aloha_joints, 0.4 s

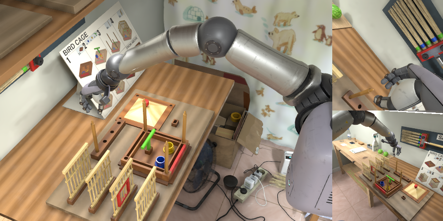R joints 121 4 -6 67 -2 -18 7, 672 -227 232, -1 0 -100, 98 -20 -1, 24, tips 13 21 104, 20 57 105, 5 58 106, -8 34 55. Torso joints 824. Base. Camera 278 583 1019, 15 -73 -67, -98 -21 0
[2.115, 0.068, -0.109, 1.162, -0.032, -0.321, 0.128, 0.30, 0.013, 0.021, 0.104, 0.020, 0.057, 0.105, 0.005, 0.058, 0.106, -0.008, 0.034, 0.055, 0.824, 0.000, 0.000, 0.000]

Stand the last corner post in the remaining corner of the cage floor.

[1.843, 0.084, -0.094, 0.939, -0.023, -0.263, 0.134, 0.30, 0.013, 0.021, 0.104, 0.020, 0.057, 0.105, 0.005, 0.058, 0.106, -0.008, 0.033, 0.055, 0.824, 0.000, 0.000, 0.000]
